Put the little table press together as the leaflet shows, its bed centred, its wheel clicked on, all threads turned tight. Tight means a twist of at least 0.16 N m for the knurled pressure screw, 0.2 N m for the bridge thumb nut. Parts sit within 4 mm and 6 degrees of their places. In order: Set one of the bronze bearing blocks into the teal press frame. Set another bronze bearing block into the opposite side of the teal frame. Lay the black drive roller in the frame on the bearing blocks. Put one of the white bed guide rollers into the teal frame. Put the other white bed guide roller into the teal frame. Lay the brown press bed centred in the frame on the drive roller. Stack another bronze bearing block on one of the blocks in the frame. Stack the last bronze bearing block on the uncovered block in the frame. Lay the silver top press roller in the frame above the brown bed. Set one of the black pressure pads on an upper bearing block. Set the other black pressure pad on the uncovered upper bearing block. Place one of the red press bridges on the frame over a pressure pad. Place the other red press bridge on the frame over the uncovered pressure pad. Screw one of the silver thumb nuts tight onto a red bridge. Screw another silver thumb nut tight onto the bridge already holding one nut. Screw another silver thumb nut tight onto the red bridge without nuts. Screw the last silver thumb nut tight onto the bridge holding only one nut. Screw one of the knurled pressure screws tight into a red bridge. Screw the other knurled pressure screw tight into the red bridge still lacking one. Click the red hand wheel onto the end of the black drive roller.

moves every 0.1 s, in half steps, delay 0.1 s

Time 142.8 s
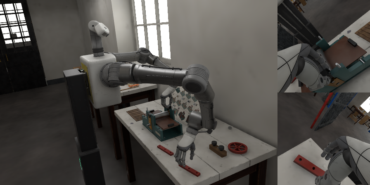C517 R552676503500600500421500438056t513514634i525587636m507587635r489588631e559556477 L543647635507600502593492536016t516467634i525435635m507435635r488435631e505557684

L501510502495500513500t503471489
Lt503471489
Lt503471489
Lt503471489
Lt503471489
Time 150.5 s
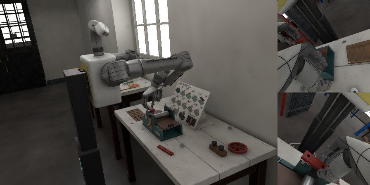C517 R508639617500600499408499460018t516532634i525567635m507567635r488566631e560552561 L529650684500600498561501579038t514477634i525422635m507422635r488422631e475557711

R499498498504498500500t501528490
R501500497511496504500t501528490
R500504496509496505500t501528490
R500506496505498502500t501528490
R498506496t501528490
R498504496t501528490
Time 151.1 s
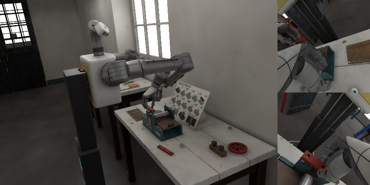C517 R509640617497600505409500458018t516532634i525567635m507567635r488566631e561554559 L529650684500600498561501579038t514477634i525422635m507422635r488422631e475558711

R498504496t501528490
R498506496t501528490
R498506496t501528490
Rt501528490
Rt501528490
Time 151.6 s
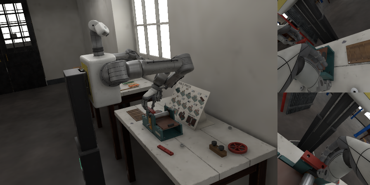C517 R508643617498600505409500458018t516532634i525567635m507567635r488566631e561556559 L529650684500600498561501579038t514477634i525422635m507422635r488422631e475558711

R499496498t501528490r501495498
Rt501528490
R499500498t501528490
R498506496t501528489r500497499
R498512496t501528489
R498514496t501528489m500491496
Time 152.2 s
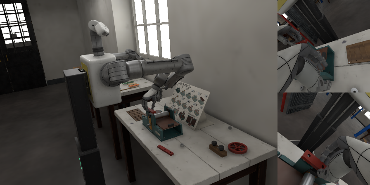C517 R508644617498600505409500458018t516533634i525567635m507567636r489564630e561557559 L529650684501600498561501579038t514477634i525422635m507422635r488422631e475558711

R498514496t501528489
R498510496t501528490i497483494r500499500
R498506496t501528490r500500501
Rt501528490r500501501 L498498496
Rt501528489
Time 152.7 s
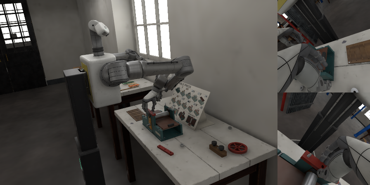C517 R508647617497600506409500458018t516533634i524567636m507567636r489564630e561559559 L529650684501600498561501579038t514477634i525422635m507422635r488422631e475558711

Rt501528489
Rt501528489
R499502498t500514496i499491497m500495498
Rt500499500i500499500m500499500r500499500
Ri500501500m500501500r500501500
hold
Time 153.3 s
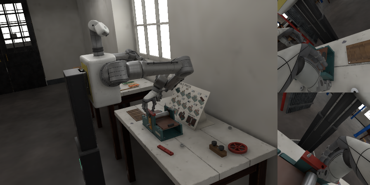C517 R508647617497600506409500458021t515530634i524568636m507568636r489563629e561559559 L529650684501600498561501579038t514477634i525422635m507422635r488422631e475558711

Rt500501500i500501500m500502500r500503501
Rt500500499i500501500r500503501
R498492496t499496500i500505500m500505500r500508501
R498472496t499492500i500509500m500508500r500513502
R508470479498498501500t498490500i500510500m499510500r500515501
R527490444498496501500t498490500i501510500m499510500r500513501
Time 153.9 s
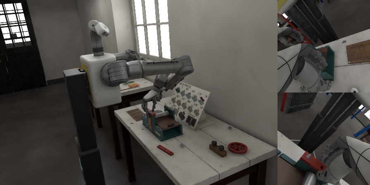C517 R509644617497600505409500458034t514525634i524575636m507575636r489574630e562556558 L529650684500600498561501579038t514477634i525422635m507422635r488422631e475558711

R537518414499492498500t499491500i501510500m499510500r500512501
R538538401499490498500
R533548396497492499500r500504500
R527550397495492498500
R523550397495490498500
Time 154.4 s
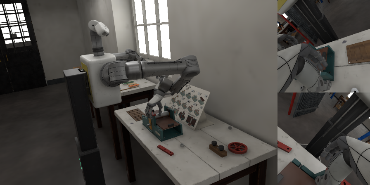C517 R519653590498600503413500451056t513515634i525587636m506587636r489588631e567558539 L529650684500600498561501579038t514477634i525422635m507422635r488422631e475558711

R520550396497490497500
R517548395497492497500e507508439
R515548394497492499500
R511546405497492499500
R509546419497494499500
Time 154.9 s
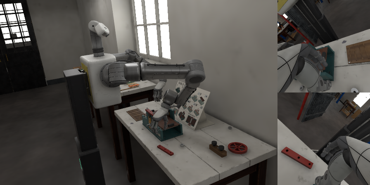C517 R523665565499600501417500444056t513515634i525587636m506587636r489588631e569562521 L529650684500600498561501579038t514477634i525422635m507422635r488422631e475558711

R504546441497496499500
R502544466
R500532487499498498500
hold
R497500499
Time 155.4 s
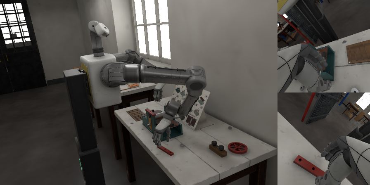C517 R525676554500600500419500442056t513515634i525587636m506587636r489588631e568567518 L529650684500600498561501579038t514477634i525422635m507422635r488422631e475558711

hold
hold
R503512492t501505500i500496500m500496500r500497500
R508526488t501508500i500493499m500492499r500493500
R507532486t502511500i500490499m500489499r500490500
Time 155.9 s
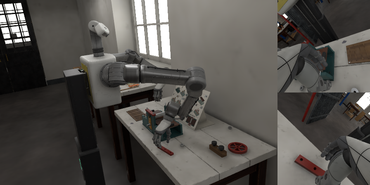C517 R525679553500600500419500442049t513518634i525583636m506583636r489585631e567569517 L529650684501600498561501579038t514477634i525422635m507422635r488422631e475558711

R502532490t502511500i500490500m500489500r500489500
R502532495t502510500i500489500m500489500r500489500
R498526496t502510500i500489500m500489500r500489500
R499514498t501509500m500495500
Rt500498500i500495500r500495500
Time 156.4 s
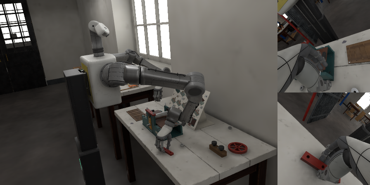C517 R526686551500600500419500442021t515531635i525569636m506568636r489568632e566574517 L529650684501600498561501579038t514477634i525422635m507422635r488422631e475558711

Rt500504499i499497499m500497499r500499500
Rt501515495i498492497m500494497r500497499
Rt503526491i498487495m500492497r500496499
Rt503528490i498486495m500492497
Rt503528490i499485495m500491497r500496499
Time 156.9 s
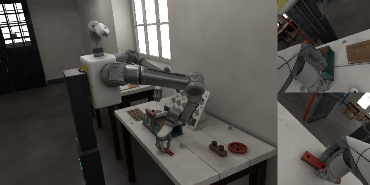C517 R526686552500600500419500442018t516532634i524567635m506567635r489567631e566574517 L529650684500600498561501579038t514477634i525422635m507422635r488422631e475558711

Rt503527490
R497498497t503527490
R497480499t503527490
R498454501t503528490
R501424513500502500500t503527490
R503404530t503527490i497486495e511436504
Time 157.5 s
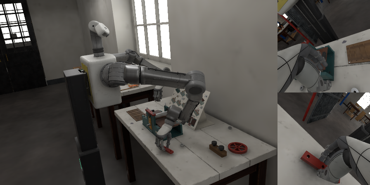C517 R526680552500600500419500442018t516532634i526567635m507567636r489567632e568568516 L529650684500600498561501579038t514477634i525422635m507422635r488422631e475558711

R510406559500504500500t503527490e508442527
R515420584498506501500t503527490e505458548
R518436600498508501500t503527490e501474564
R518448606500508500500t502527490e497486570
R519454608502508499500t502527490e494492569
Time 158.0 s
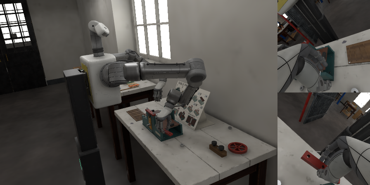C517 R530659573500600499416500446018t516532634i524567635m507567636r489567632e569556529 L529650684500600498561501579038t514477634i525422635m507422635r488422631e475558711

R519454608502508499500t502527490r500496498e492494568
R520452605502508499500t502527490e488492569
R522448604502508499500t502527490r500496499e485488573
R524448604502508499500t502527490r500498499
R523450602502508499500t502527490
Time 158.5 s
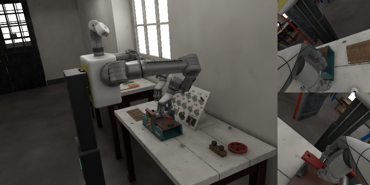C517 R537645605499600499411499454018t516532634i524567635m507567636r489566631e565553548 L529650684500600498562501579038t514477634i525422635m507422635r488422631e475558711

R524450599502508499500t502527490r500498499
R522454591502508499500t502527490m499490496
R522464580502506499500t502527490
R520480568501504497500t502527490
R512506541503504497500t502527490r500499500
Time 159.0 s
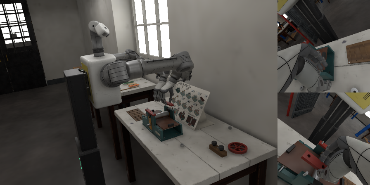C517 R543634630499600499409499459018t516532634i524567635m506567636r489566631e558554566 L529650684501600498562501579038t514477634i525422635m507422635r488422631e475558711

R507526515t502527490
R504524498t502527490
Rt502527490r500498500
Rt502527490
Rt501527490
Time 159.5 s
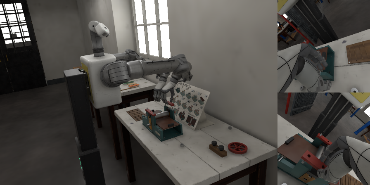C517 R545639633500600500408500460018t516533634i524567635m506567636r489566631e556557569 L529650684500600498562501579038t514477634i525422635m507422635r488422631e475558711

Rt501527490r500497499
Rt501527490m500490495
Rt501527490
Rt501527490
Rt501527490r500498500
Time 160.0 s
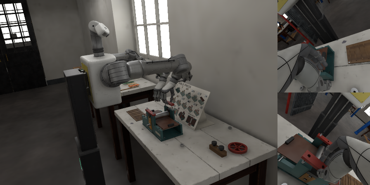C517 R545639633500600500408500460018t516532634i524567635m506567636r489565631e556557569 L529650684500600498561501579038t514477634i525422635m507422635r488422631e475558711

Rt501527490
Rt501527490
Rt501527490r500497499
R497498495503498503500t501527490
R498502492511494510500t501527490
